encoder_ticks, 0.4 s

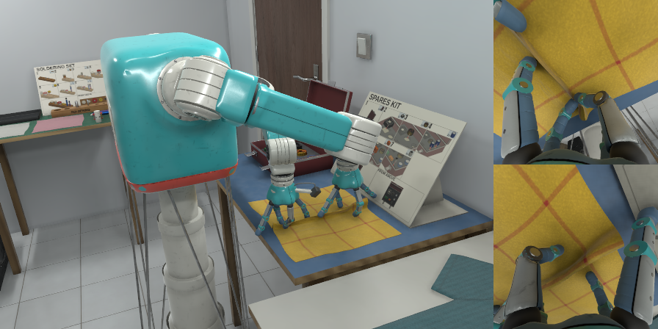R joints 63 24 -80 76 -112 74 -32, 459 -92 14, 1 -1 -100, 13 -99 1, 50, tips 0 -32 123, 96 0 109, 0 32 123, -94 0 111. L joints 68 -2 -93 83 -115 75 21, 263 -87 11, -1 0 -100, 13 -99 -1, 0, tips 0 6 120, 76 0 122, 0 -5 119, -80 0 120. Torso joints 524. Base. Camera -145 -1058 620, 29 88 -37, 94 -34 -7
2760,2322,1142,2912,772,2887,1689,50,0,-32,123,96,0,109,0,32,123,-94,0,111,2823,2023,988,2996,743,2904,2284,0,0,6,120,76,0,122,0,-5,119,-80,0,120,524,0,0,2048

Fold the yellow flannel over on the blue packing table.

2754,2312,1138,2894,768,2877,1681,48,0,-30,123,97,0,109,0,30,123,-97,0,108,2822,2023,987,2992,744,2903,2280,0,0,-15,104,76,0,122,0,23,95,-84,0,118,524,0,0,2048
